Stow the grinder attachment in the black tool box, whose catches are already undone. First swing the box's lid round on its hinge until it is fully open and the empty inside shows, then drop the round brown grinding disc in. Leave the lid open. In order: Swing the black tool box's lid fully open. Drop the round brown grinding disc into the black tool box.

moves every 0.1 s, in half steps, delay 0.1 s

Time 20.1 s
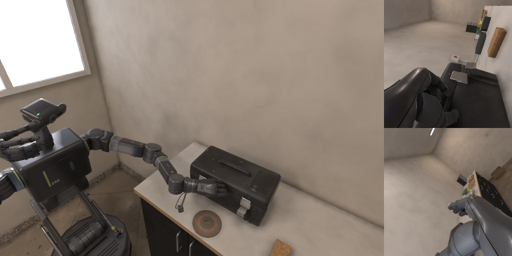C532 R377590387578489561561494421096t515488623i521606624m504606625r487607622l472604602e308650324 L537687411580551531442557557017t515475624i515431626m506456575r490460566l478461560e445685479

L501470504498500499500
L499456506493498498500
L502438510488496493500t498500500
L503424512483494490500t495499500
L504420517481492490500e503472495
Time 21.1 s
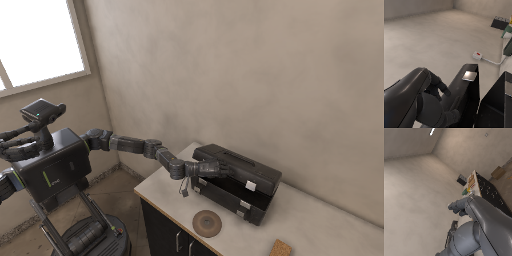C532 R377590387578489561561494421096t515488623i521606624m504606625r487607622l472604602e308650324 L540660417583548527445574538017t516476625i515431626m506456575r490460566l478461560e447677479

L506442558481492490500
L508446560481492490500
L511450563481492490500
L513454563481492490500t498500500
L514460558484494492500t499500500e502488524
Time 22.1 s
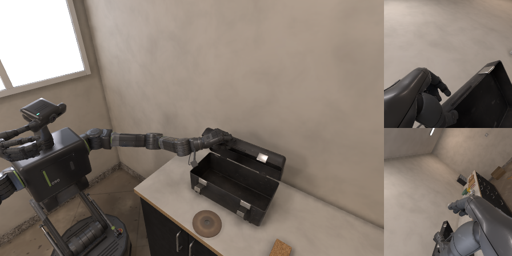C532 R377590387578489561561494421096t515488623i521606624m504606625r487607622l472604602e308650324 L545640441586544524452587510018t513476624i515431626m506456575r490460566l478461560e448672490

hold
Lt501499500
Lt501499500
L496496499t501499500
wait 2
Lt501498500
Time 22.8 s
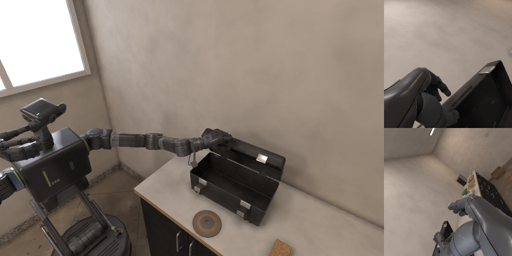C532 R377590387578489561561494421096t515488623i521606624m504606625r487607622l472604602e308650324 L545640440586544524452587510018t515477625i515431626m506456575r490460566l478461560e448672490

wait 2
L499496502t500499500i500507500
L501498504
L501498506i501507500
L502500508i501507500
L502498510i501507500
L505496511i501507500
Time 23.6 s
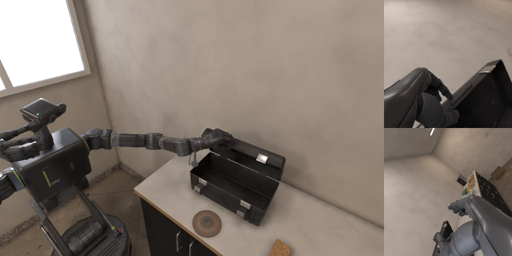C532 R377590387578489561561494421096t515488623i521606624m504606625r487607622l472604602e308650324 L546640441586544524452587511013t515477625i516440626m506456575r490460566l478461560e448672490

L508490517500502500500i501507499
L514484525500504500500t500495499i500504498
L521480536499504502500t500490498i500506497m500500498r500500498l501500498
L527478543499506502500t500488498i501507497m500500497r500500497
L532480548500508502500t500491498i502508497m500500497l501500497
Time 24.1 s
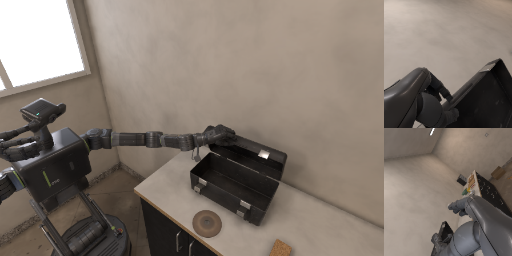C532 R377590387578489561561494421096t515488623i521606624m504606625r487607622l472604602e308650324 L551637448587545521452587511005t516472624i516447625m506456573r490460565l479461558e448670493

L536482553501508504500i501508497m500500497r500500497
L536486555501508504500i501509497m500500497r500500497l501500498
L536490555501508504500t499495499i501510497m500500497r500500497l500500498
L536494555500506502500t499497499m500500497r500500497l500500498
L536498553499506502500t499496499i502511496m500500497l500500498
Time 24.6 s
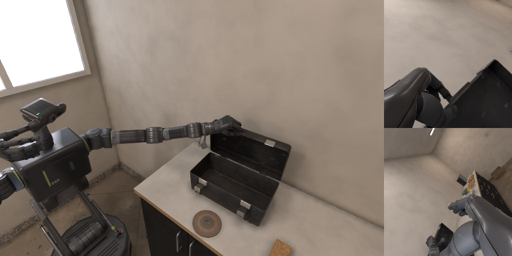C532 R377590387578489561561494421096t515488623i521606624m504606625r487607622l472604602e308650324 L561634462586548516450585515001t517468623i516447625m506456568r490460561l479460555e447666497

L530504546500506502500m500500497r500499497l500499498
L527506541501506504500t498496499m500500497l500499498
L523508534501506504500i502510496m500500497r500499498l500499498
L519508528r500499498
L514508523500504502500m500499498l500499499
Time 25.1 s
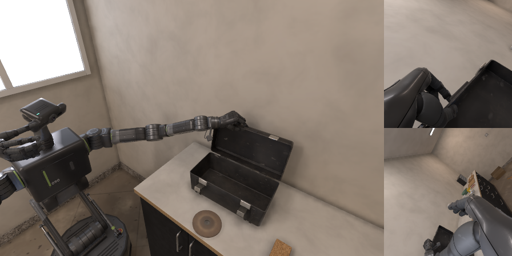C532 R377590387578489561561494421096t515488623i521606624m504606625r487607622l472604602e308650324 L568635472586550512449584517000t517467623i517447625m506456564r490459557l478459552e447663497

L508508517r500499499l500499499
L504506509r499499499
L503504503
L500504500r500499499
L497502497502502500500t497497500
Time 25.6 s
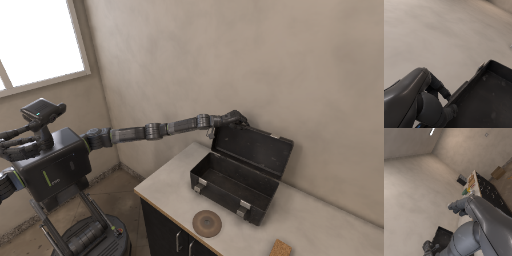C532 R377590387578489561561494421096t515488623i521606624m504606625r487607622l472604602e308650324 L570636475586550511449584517001t517467623i517447625m506455563r490458556l478458551e447661497

Lr500499500
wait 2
Lt497498499i501508497
Lt497508502i499493502m500501501
Lt498522503i498473503m500500502r500502502l500501501
Lt499537501i498457500m500500506r500503504
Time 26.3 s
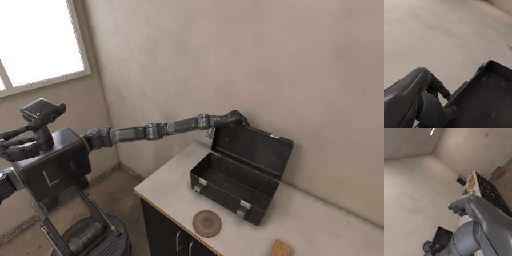C532 R377590387578489561561494421096t515488623i521606624m504606625r487607622l472604602e308650324 L570637476586550511449584518013t514475626i515438627m506455564r490457556l478458551e447662497

Lt501537498i498458497m500501509r500501506l500501504
Li501473496m500500506r500501505l501501505
Lt501512497i501488497m500500505
Lm500500503r500500502
Lr500500502l500500502
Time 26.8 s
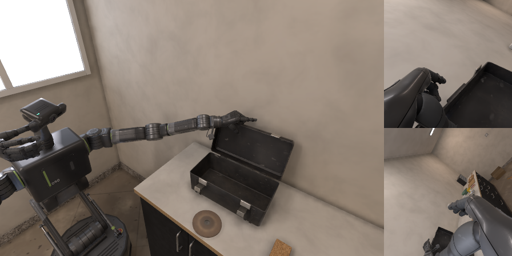C532 R377590387578489561561494421096t515488623i521606624m504606625r487607622l472604602e308650324 L570637475586550511449584519071t515512623i515396624m506456573r490460563l478460556e447662497

Lr500500502
L492496494500500502500t500490501i500504501r500500503l500501503
L481494480501500504500t500485501i500510501r500500502e498500511
L465490459499502506500t500485499i500512501
L448488441500502508500t500489494i500508499
L436492425499502513500t500494494i500508492
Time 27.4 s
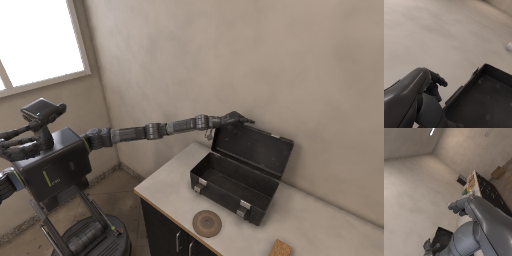C532 R377590387578489561561494421096t515488623i521606624m504606625r487607622l472604602e308650324 L567636471585552511447583519052t515498624i515407626m506456574r490460566l478461560e447662499

L430500416500504516500t500496499i500502499
L430510414499506521500t500499498i500499500
L430520414500506525500t500498498i500500499e502500483
L430528414501506529500t500495497i500507498m500500499r500500499l501500499e501492479
L428530417501506531500t500500499i500500499m500501500r500501500l501500500e500496473
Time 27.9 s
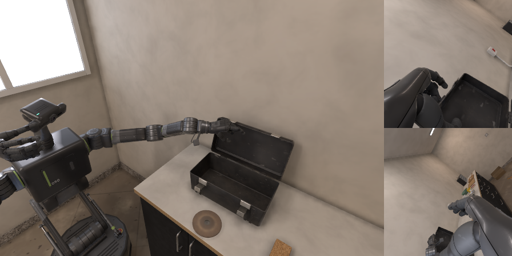C532 R377590387578489561561494421096t515488623i521606624m504606625r487607622l472604602e308650324 L549640448575566507434572521041t515491618i515413622m506456574r490460566l478461560e447664498

L428534417499508531500t500500499i500499500r500501500e504494464
L428536415499508531500t500498500i500502500m500500499r500500499l500500499
L430536414499508531500t500501500i500501497m500499500r500499500l500499500
L430534414499506531500t500498500i500502500r500499500l500500499
L430536416499506531500t500496499i500505500m500500498r500499498l500500498
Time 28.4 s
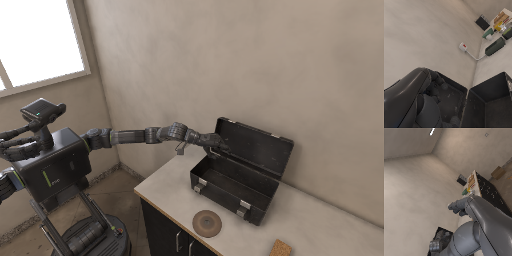C532 R377590387578489561561494421096t515488623i521606624m504606625r487607622l472604602e308650324 L530650427555583503419553526038t515489617i515416621m506456574r490460566l479461559e447664487

L430538418499508531500t500503500i500499498m500500501r500500501l500500501
L433544422499508531500r500500501l500500501
L438554423499508531500i500496497e493502446
L445566429499506531500e492508452
L457582441500506533500
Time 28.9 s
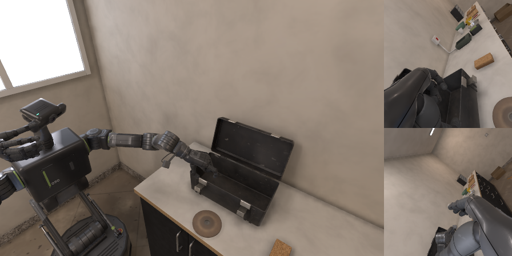C532 R377590387578489561561494421096t515488623i521606624m504606625r487607622l472604602e308650324 L513663406531595500410529531041t515492617i515415618m506456575r490459566l479461559e446665474

L471596458499506531500
L488604478498506527500
L500612492499506523500
L506612501498504519500
L505604503499504513500
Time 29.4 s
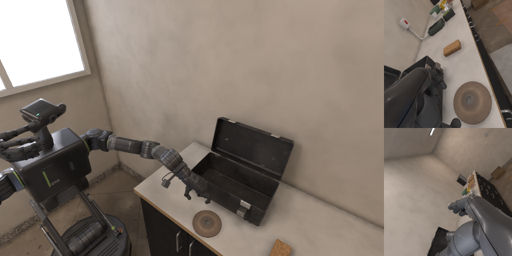C532 R377590387578489561561494421096t515488623i521606624m504606625r487607622l472604602e308650324 L508689398507600500407507536042t516492617i515415618m506456575r490459566l479461559e445676470

L503590503499502506500
L499572502e497534513
L498554500
L498536500
hold
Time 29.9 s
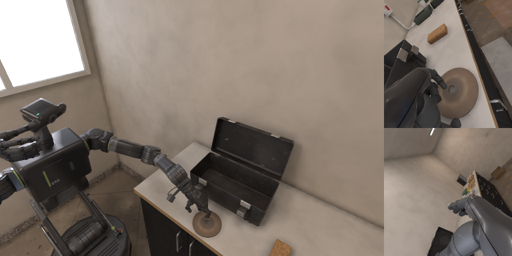C532 R377590387578489561561494421096t515488623i521606624m504606625r487607622l472604602e308650324 L508709398503600499407503537042t516492617i515415618m506456575r490459566l479461559e444684473

L499502502
hold
hold
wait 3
L500498502
hold
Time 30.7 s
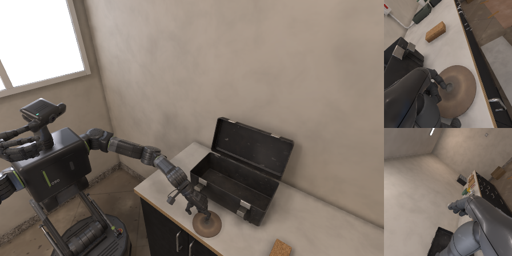C532 R377590387578489561561494421096t515488623i521606624m504606625r487607622l472604602e308650324 L508711398503600499407503537042t516492617i515415618m506456575r490459566l479461559e444685473

hold
hold
L501508498
L503518497498500500500
L503524497
L500520500
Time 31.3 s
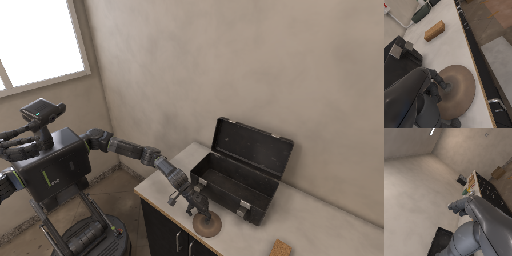C532 R377590387578489561561494421096t515488623i521606624m504606625r487607622l472604602e308650324 L509714398502600499407503537042t516492617i515415618m506456575r490459566l479461559e444686472

L498514500
L499508502
L499504502
hold
Lt499500500
hold
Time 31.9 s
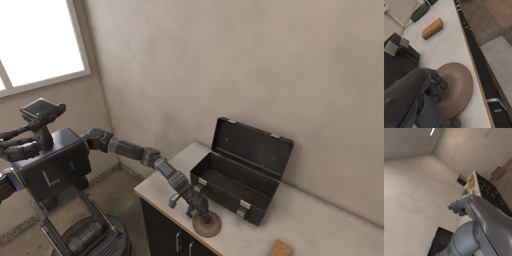C532 R377590387578489561561494421096t515488623i521606624m504606625r487607622l472604602e308650324 L509716398502600499407503537041t515492617i515415618m506456575r490459566l479461559e444687473

Lt499500500
L499504502t500495493i500505493
L500508502
L500510502t500495493i500504493
L498504500t501496495i500498503
Lt500499501i500501500
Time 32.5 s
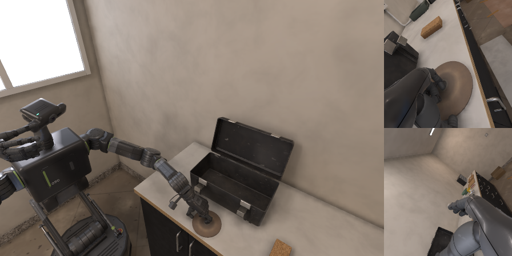C532 R377590387578489561561494421096t515488623i521606624m504606625r487607622l472604602e308650324 L509718398502600499407502537034t515486609i515419610m506456575r490459566l479461559e444688473

L498496500t500497502i501506499m500500498r500500498l500500499
L498498500t500497502m500500497r500500497l500500498
L498494500i501505498m500500497l501500497
Lt500496499m500500497r500500497
L498494500m500500497l500499498
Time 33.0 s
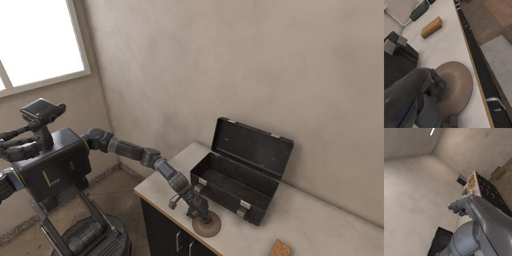C532 R377590387578489561561494421096t515488623i521606624m504606625r487607622l472604602e308650324 L509718398502600499407502537032t515485610i516421610m506456571r490459563l479461557e444688473

hold
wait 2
Lt501495499m500500499r500499499l501500499
L499496502t501494499i500505499m500500498r500499498
Lt501493499l500500498
Li500506499m500500498r500499498
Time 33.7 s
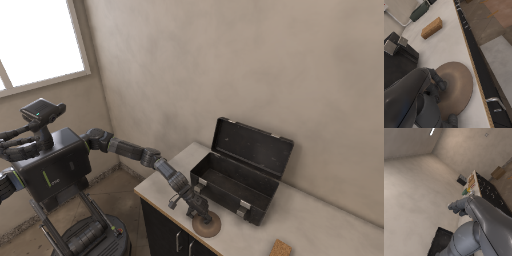C532 R377590387578489561561494421096t515488623i521606624m504606625r487607622l472604602e308650324 L509718398502600499407503537032t516485610i515421610m506456568r490459560l479460554e444688473

Lt501492498i501507499m500500498r499499498l500499499
Lt501491498i501508499m500500498l500499499
Lm500500498r500500498l500499499
Lt500490498i501509498m500499498l500499498
Lm500499498r500499498
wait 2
L498496500
L498494500
L498490500
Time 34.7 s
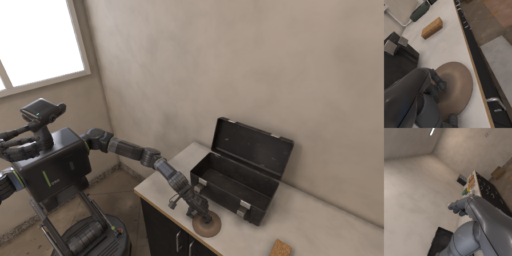C532 R377590387578489561561494421096t515488623i521606624m504606625r487607622l472604602e308650324 L509717398502600498407503537032t516485610i515421611m506455563r490457557l478458551e444688473

L499488502
L499482502
L499476502
L498462500
L498450500
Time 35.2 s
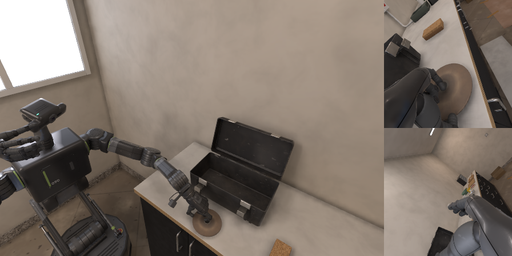C532 R377590387578489561561494421096t515488623i521606624m504606625r487607622l472604602e308650324 L509714398502600499407502537031t516484610i515421611m506455563r490457557l478458551e444686472

L498434500500498498500
L498426500
L498414500499498494500
L499406502497496488500e506456499
L497396505496494484500
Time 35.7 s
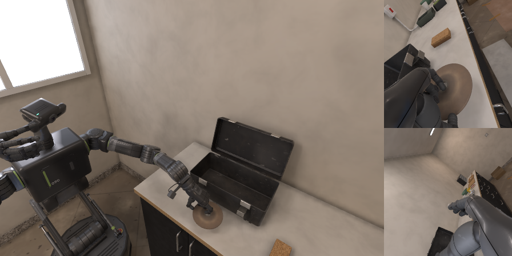C532 R377590387578489561561494421096t515488623i521606624m504606625r487607622l472604602e308650324 L509697398505600498407505535031t516484610i515421611m506455563r490457557l478458551e445677471

L498396511494492485500
L508402525494492483500
L519418545496492483500
L531448569497494486500
L541474585496496491500
